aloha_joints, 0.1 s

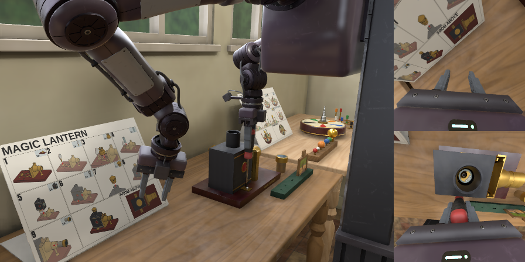R joints 77 54 -112 128 -67 -26 -30, 287 -185 988, 0 1 -100, 17 -99 -1, 29. L joints 63 60 -112 121 -37 -46 -94, 350 200 933, 32 -2 -95, -67 -71 -21, 44. Torso joints 921. Base. Camera -179 750 1292, 57 -78 -25, -81 -59 2
[1.105, 1.049, -1.953, 2.107, -0.647, -0.800, -1.636, 0.40, 1.345, 0.946, -1.961, 2.237, -1.171, -0.447, -0.521, 0.26, 0.921, 0.000, 0.000, 0.000]

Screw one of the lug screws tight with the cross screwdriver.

[1.106, 1.049, -1.952, 2.108, -0.649, -0.800, -1.636, 0.40, 1.285, 0.969, -1.906, 2.232, -1.178, -0.463, -0.056, 0.00, 0.921, 0.000, 0.000, 0.000]
